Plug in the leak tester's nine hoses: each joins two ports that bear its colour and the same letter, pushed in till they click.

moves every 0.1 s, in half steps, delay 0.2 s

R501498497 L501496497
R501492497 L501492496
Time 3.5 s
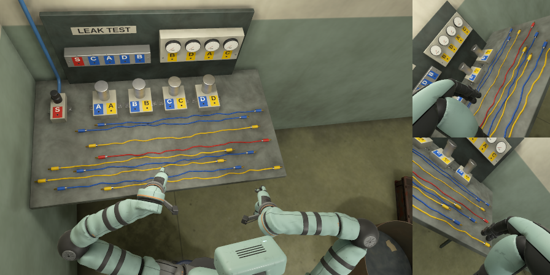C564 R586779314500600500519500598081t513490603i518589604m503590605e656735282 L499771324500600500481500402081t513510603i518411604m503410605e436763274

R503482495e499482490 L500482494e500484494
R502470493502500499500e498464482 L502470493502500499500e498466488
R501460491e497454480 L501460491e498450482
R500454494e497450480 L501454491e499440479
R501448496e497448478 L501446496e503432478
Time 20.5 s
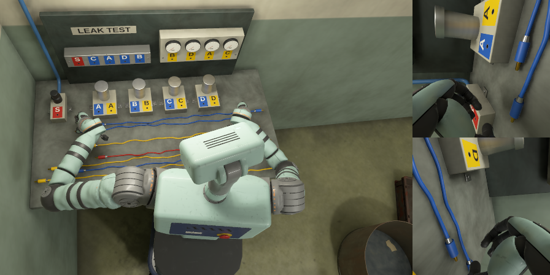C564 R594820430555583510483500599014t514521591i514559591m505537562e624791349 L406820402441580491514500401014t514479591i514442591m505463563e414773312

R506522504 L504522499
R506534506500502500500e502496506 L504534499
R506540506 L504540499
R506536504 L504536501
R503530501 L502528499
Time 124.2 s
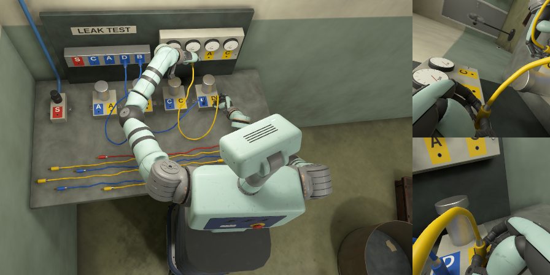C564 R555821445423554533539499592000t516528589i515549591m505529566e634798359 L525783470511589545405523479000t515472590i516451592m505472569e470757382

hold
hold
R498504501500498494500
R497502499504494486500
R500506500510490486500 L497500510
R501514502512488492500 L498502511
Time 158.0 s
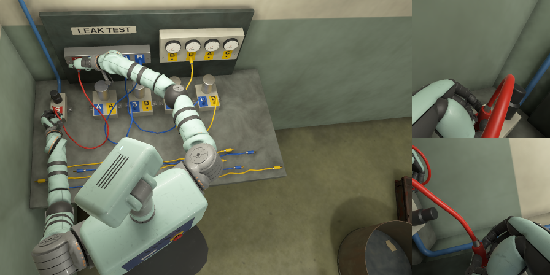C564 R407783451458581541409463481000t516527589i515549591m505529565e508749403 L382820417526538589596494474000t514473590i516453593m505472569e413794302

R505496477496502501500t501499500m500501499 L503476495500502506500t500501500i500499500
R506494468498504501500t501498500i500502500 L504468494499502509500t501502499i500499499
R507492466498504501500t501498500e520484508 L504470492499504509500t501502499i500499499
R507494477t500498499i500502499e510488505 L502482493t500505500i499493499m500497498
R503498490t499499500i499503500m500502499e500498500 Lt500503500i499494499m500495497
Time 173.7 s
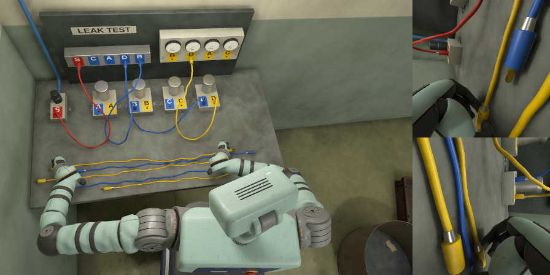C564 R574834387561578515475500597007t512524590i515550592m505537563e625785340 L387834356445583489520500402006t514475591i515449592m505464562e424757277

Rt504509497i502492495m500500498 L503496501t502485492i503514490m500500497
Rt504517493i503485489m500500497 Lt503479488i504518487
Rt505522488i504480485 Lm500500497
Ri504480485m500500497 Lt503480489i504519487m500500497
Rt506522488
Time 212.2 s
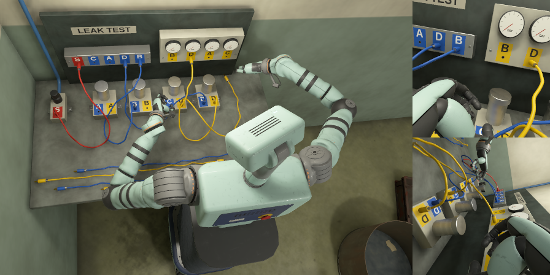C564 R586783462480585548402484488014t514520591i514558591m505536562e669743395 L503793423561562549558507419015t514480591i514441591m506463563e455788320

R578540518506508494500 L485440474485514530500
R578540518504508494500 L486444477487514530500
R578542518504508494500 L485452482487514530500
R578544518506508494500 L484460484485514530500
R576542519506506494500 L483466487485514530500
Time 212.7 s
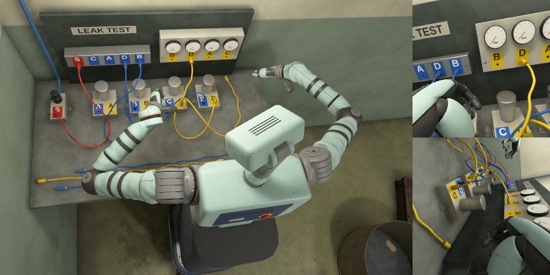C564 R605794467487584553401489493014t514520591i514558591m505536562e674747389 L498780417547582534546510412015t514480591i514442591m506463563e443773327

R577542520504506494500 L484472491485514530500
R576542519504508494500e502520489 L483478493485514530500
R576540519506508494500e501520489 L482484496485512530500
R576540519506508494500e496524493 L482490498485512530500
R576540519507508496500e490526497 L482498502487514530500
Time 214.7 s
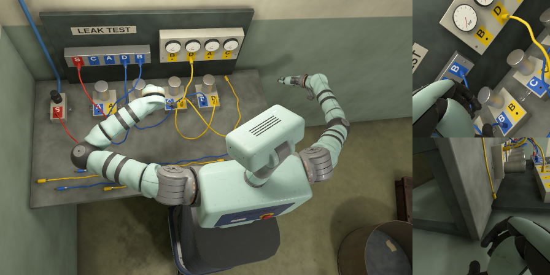C564 R646821483501578562400500503014t514520591i514558591m505536562e671763386 L483777412491600498519500402015t514480591i514442591m506463563e438748340

B484488565
B482487569
B481486572
B482486572
B483487569
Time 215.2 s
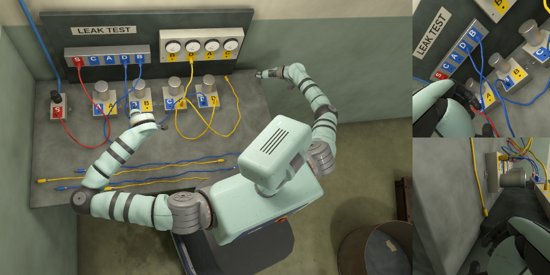C564 R609821490485578561403500476014t514520591i514558591m505536562e658763404 L470776378491600496544500410015t514480591i514442591m506463563e446748296

B484488563
B486489555
B488491544
B492494531
B496497517
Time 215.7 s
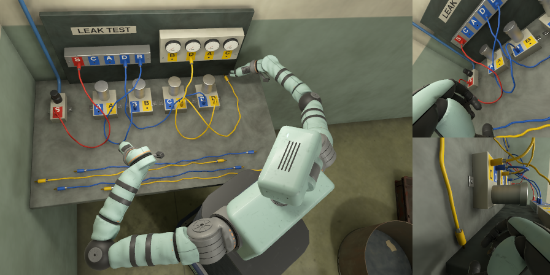C564 R579820488472578556410500456014t514520591i514558591m505536562e645763414 L467776350492600495562501422015t514480591i514442591m506463563e459748267

hold
hold
hold
hold
hold
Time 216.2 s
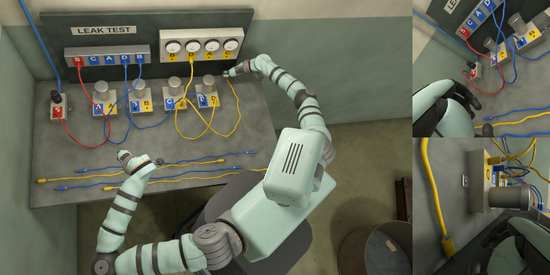C564 R573821488470578555412500453014t514520591i514558591m505536562e641763417 L467776345493600494565500424015t514480591i514442591m506463563e465748259

hold
hold
hold
hold
R501508496
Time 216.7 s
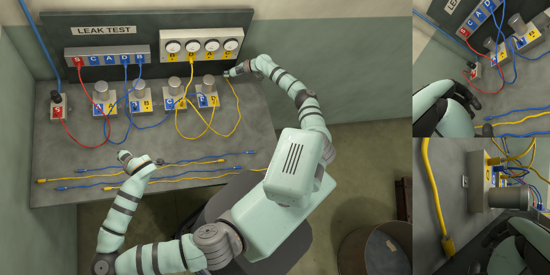C564 R573821487470578555412500453014t514520591i514558591m505536562e641763417 L467776345492600494565500424015t514480591i514442591m506463563e464748259

R503522495
R503532495
R503538495
R501536496
R501528497
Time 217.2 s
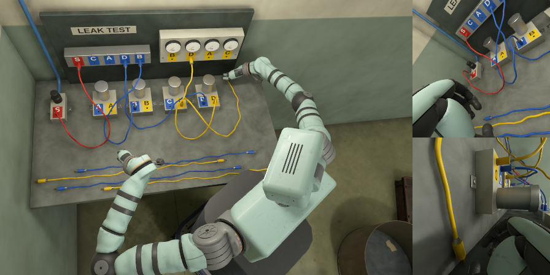C564 R574828487470578555412499452014t514520591i514558591m505536562e638767416 L467776345492600494565501424015t514480591i514442591m506463563e464748259

R501520497
R501516497
hold
hold
hold
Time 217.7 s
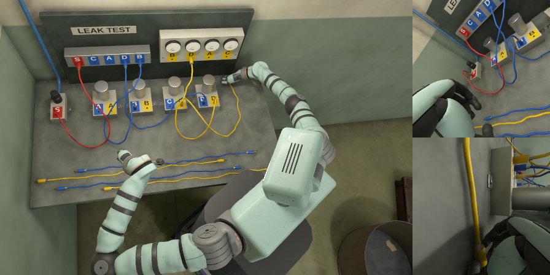C564 R573834487470578555412499452015t514520591i514558591m505536562e633770415 L467776345492600494565500424015t514480591i514442591m506463563e464748259

R502498499502498499500t501505500i501495500
R504496499
Ri500495500
Ri500495500
Ri500495500
Rt500502500i501495500
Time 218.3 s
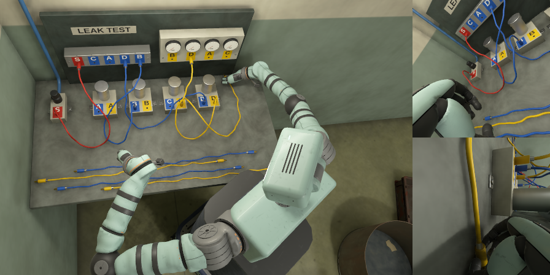C564 R574834487470578555412500452008t515524591i515554592m505536562e633770415 L467776345492600494565500424015t514480591i514442591m506463563e464748259

Rt500501500i500500499
Rt500506497i501493496m500500499
Rt501515492i503486491m500500497
Rt502515491i503485490
Rt501510495i502489494m500500497
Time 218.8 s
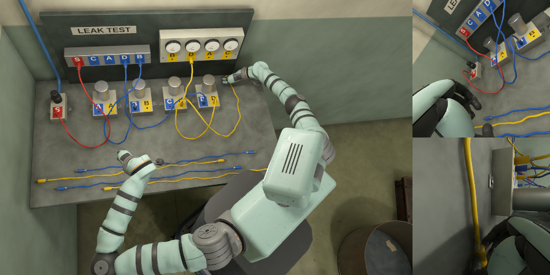C564 R574834487470578555412500452004t515527590i515550591m505536562e633770415 L467776345493600494565500424015t514480591i514442591m506463563e464748259

Rt501506497i502492496m500500497
hold
Rm500500497
Rt501509497i501490496
hold
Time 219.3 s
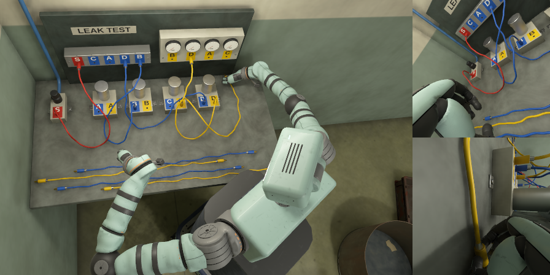C564 R574834487470578555412500452003t515527589i517549591m505537557e633770415 L467776345492600494565501424015t514480591i514442591m506463563e464748259

Rt501510496i500490495m500500498
Rt502512495i500488493m500500498
Rt502514494i501487492
Rt502510496i501491495m500501498
Ri501490495
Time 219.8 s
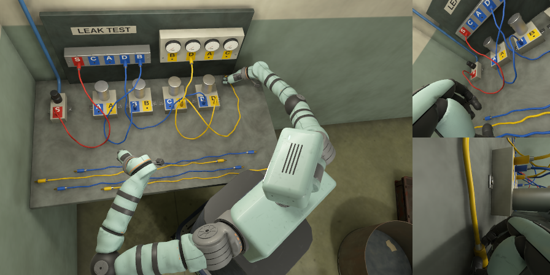C564 R574834487470578555412500452003t515527590i516548591m505537554e633770415 L467776345493600494565500424015t514480591i514442591m506463563e464748259

hold
Ri501491495m499496504
Rm499497505
Rm500497505
Rm500497505
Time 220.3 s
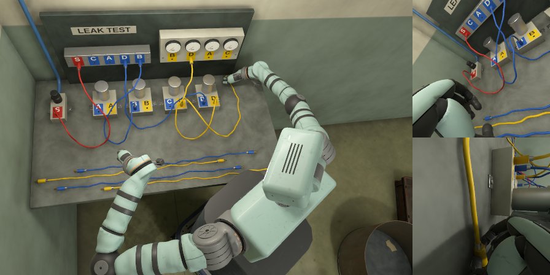C564 R574834487470578555412500452002t515527590i515548591m505535555e633770415 L467776345493600494565500424015t514480591i514442591m506463563e464748259

Rm500497505
Rm500497505
Rm500497505
hold
hold
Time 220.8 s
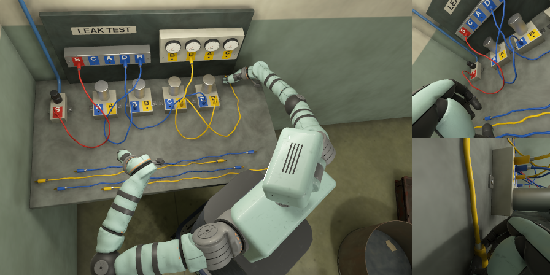C564 R574834487470578555412500452000t515527590i515548591m505530562e633770415 L467776345492600494565500424015t514480591i514442591m506463563e464748259

hold
R499480498
R499458498 L501498496
R501436491
R499420479498500501500e560458509 L503496495
R493416460497500503500e566448509 L502496493
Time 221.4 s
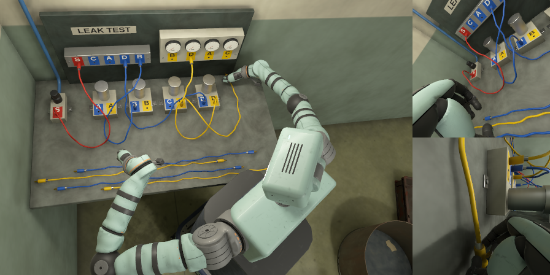C564 R574828487470578555412500452000t515527590i515548591m505528565e640767416 L467776344493600494565500424015t514480591i514442591m506463563e465748259

R486416441493500504500e566450501 L500498494
R481420426491498505500e557448500
R476424424489498506500 L501498496500498500500
R467422429486498509500 L501498496
R459420440484498510500 L501498496
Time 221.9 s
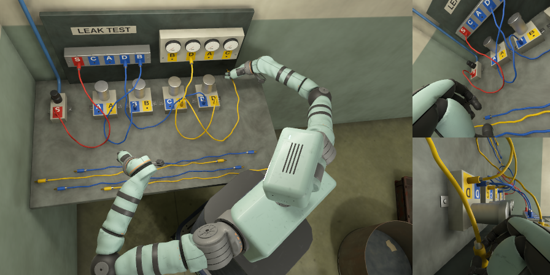C564 R570807473468579552412496452000t515527590i515548591m505528565e657752416 L467776344492600494566500424015t514480591i514442591m506463563e465748258

R451426462484498510500
R449434481484498510500 L501498496
R458452495487498506500
R469468502491498505500
R484482501 L501496496
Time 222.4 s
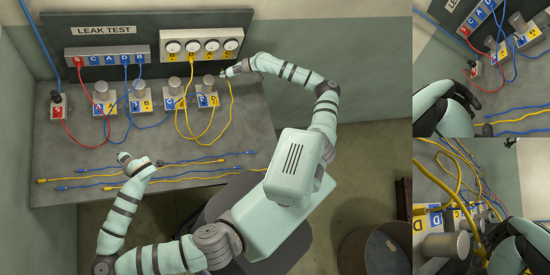C564 R558788462461583540414483453000t515527590i515548591m505528565e654745419 L467777343493600494566500425015t514480591i514442591m506463563e465747257

hold
hold
hold
hold
B504505494
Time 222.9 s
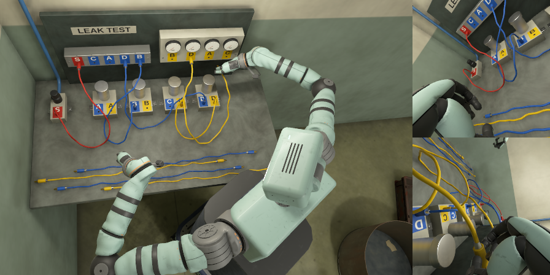C564 R555786463460583538414480453000t515527590i515548591m505528565e653745420 L467776343493600494566500425015t514480591i514442591m506463563e465747257

B511515480
B520526465
L486504496499500498500 B527535453
B533542444
B536545439
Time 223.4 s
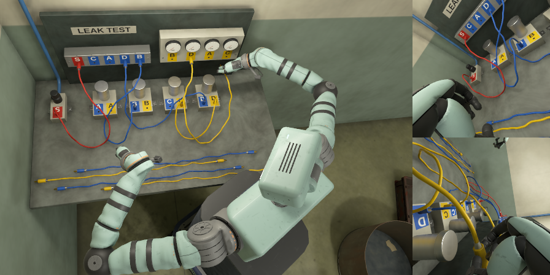C564 R559786464461583540412479458000t515527590i515548591m505528565e651745416 L464775349491599494561501421015t514480591i514442591m506463563e455747264

B535544440
B532539446
B526532456
B518523469
B509511484
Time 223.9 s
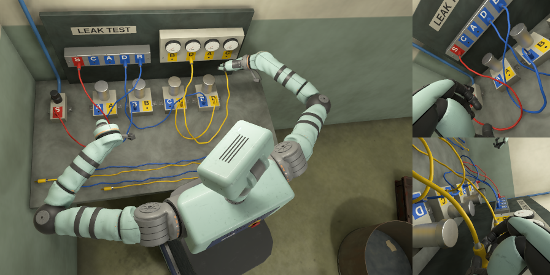C564 R562786467473584548404480479000t515527590i515548591m505528565e643745397 L442777378492600496542500409015t514480591i514442591m506463563e415747299

hold
hold
hold
L498500501
hold
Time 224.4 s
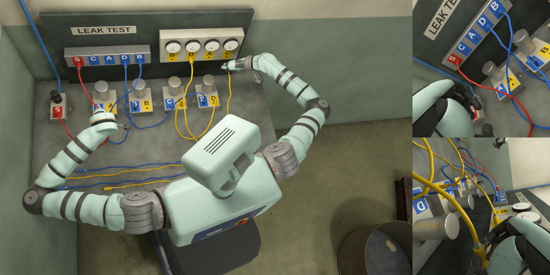C564 R565786467474583549403480484000t515527590i515548591m505528565e643745395 L443776383491600496538500407015t514480591i514442591m506463563e412747303

hold
hold
hold
hold
hold
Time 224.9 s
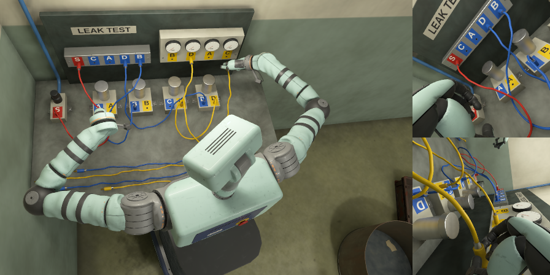C564 R564786468474583549403480484000t515527590i515548591m505528565e642745396 L441777384491600496538500407015t514480591i514442591m506463563e412747304

hold
R498486511
R499478522499498498500
R499482523
R499490522
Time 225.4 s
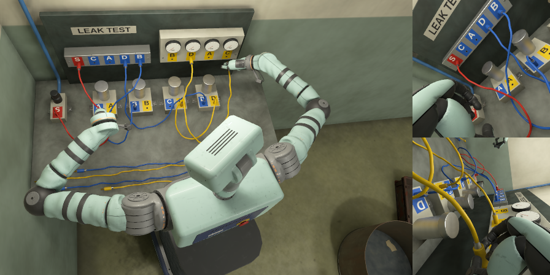C564 R565785469474583549403480483000t515527590i515548591m505528565e642745396 L442776384491600496538500407015t514480591i514442591m506463563e412747304

R498494518
R498496513
R500496506500502500500
hold
R500498506
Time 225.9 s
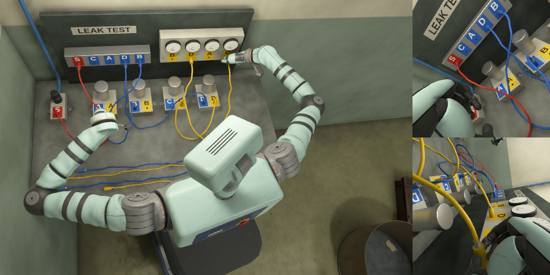C564 R564783474474584548403481483000t517527590i515548591m505528565e637746399 L442776383491600496538500407015t514480591i514442591m506463563e412747304

hold
hold
R504496492
R505496484
R504498486
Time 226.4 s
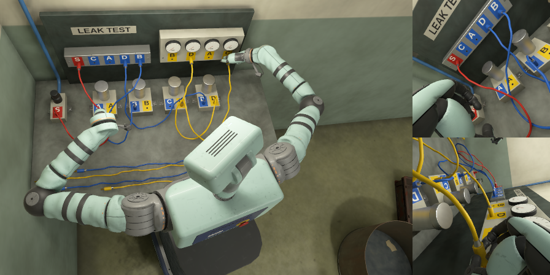C564 R564783475475584548403481483000t517527589i515548591m505528565e637746400 L442776383491600496538500407015t514480591i514442591m506463563e412747304

hold
R500496500
R498496507
R497496510
R497496510
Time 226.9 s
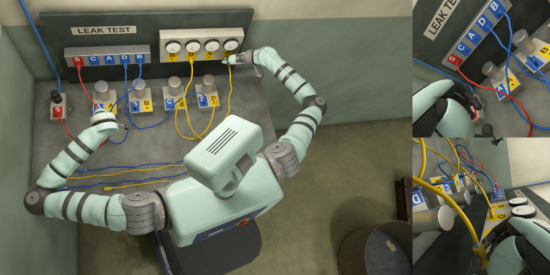C564 R564783473475584548403480483000t516527590i515548591m505528565e638746399 L442776384491600496538500407015t514480591i514442591m506463563e412747304

hold
R499496504500500500500
R499498504
hold
hold
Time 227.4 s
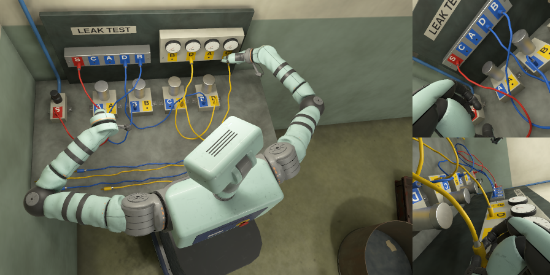C564 R564783475475584548403481483000t517527590i515548591m505528565e637746399 L442776383491600496538500407015t514480591i514442591m506463563e412747304

R502498493
R502498482
R501498485
hold
R500496500
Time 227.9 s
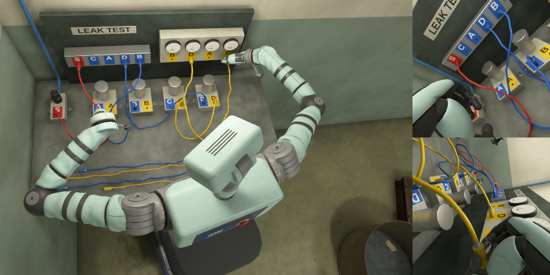C564 R564783473475584548403481483000t516527590i515548591m505528565e639746398 L442777384491600496538500407015t514480591i514442591m506463563e412747304

R498496507
R497496510
R497496510
hold
R501496504
